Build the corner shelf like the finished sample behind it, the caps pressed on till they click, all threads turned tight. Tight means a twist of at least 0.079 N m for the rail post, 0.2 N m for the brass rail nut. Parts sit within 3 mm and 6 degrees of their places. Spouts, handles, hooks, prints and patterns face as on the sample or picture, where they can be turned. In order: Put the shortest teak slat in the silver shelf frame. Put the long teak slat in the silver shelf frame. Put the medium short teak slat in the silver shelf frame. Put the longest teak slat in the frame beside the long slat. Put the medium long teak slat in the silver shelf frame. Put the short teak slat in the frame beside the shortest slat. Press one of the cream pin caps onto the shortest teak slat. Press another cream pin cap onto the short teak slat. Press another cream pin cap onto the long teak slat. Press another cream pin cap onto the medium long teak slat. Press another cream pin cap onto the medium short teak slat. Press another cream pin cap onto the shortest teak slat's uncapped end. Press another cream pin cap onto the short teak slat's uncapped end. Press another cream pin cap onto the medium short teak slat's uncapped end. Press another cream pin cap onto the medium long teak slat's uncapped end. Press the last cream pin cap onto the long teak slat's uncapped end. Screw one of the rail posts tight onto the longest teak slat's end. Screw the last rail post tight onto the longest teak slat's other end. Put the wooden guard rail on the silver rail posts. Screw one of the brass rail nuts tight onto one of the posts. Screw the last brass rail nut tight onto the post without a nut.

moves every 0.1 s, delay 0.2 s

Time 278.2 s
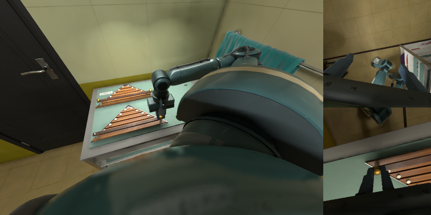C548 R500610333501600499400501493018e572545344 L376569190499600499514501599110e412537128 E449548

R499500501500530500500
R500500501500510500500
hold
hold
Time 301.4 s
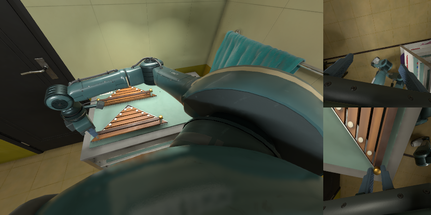C548 R425610312501600500553499415018e492554344 L376569190499600499514501599110e412537128 E449548

R499499500500551500500
R499499500500551500500e500503499
R500499500500551500500
R500499500500551500500
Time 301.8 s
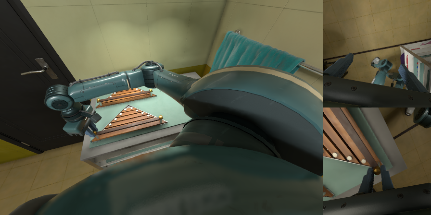C548 R425610312501600500477500403018e492557343 L376569190499600499514501599110e412537128 E449548

R500499500500551500500
R500499500500551500500e500503499
R500499500500551500500
R500499501500551500500
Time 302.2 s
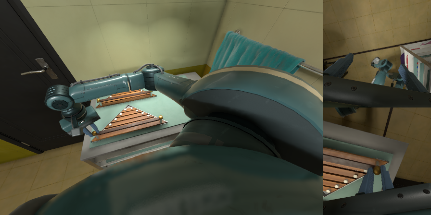C548 R425610312501600500415501447018e492560342 L376569190499600499514501599110e412537128 E449548

R500499501500548500500
R500499500500530500500
R500499500
hold
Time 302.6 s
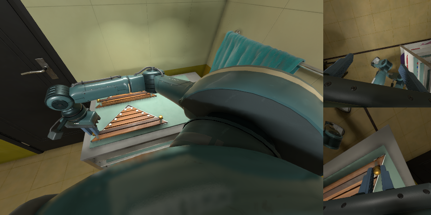C548 R425610312501600500400501508018e492563341 L376569190499600499514501599110e412537128 E449548

hold
hold
hold
R500498500
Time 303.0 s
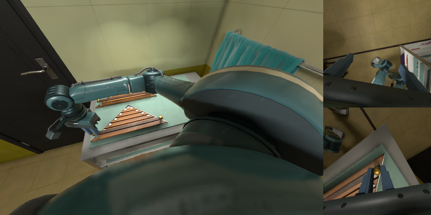C548 R425610312501600500400501509018e492563341 L376569190499600499514501599110e412537128 E449548

hold
hold
R500498500500500500510
R500498500500500500507
